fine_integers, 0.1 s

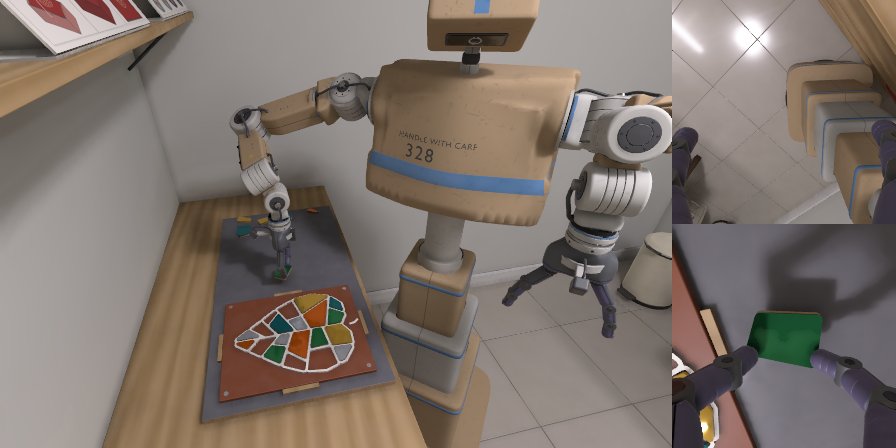R 231 -392 65, 0 0 -100, -90 -44 0, 39, tips 0 -28 146, 0 28 146. L 324 260 285, 0 0 -100, 0 -100 0, 126, tips 0 75 146, 0 -74 147. Base. Camera 868 157 753, -72 -42 -55, -49 87 -3
23058,-39166,6491,-26611,16640,47,3890,0,-2778,14584,0,2772,14606,32418,26017,28461,-31411,-31,25,12610,0,7455,14602,0,-7402,14656,0,0,0

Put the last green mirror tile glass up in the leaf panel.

28232,-36723,6733,-28724,12650,76,2405,0,-1786,14339,0,1282,14205,32446,26043,28438,-31425,-29,23,12610,0,7455,14602,0,-7402,14656,0,-1,-2
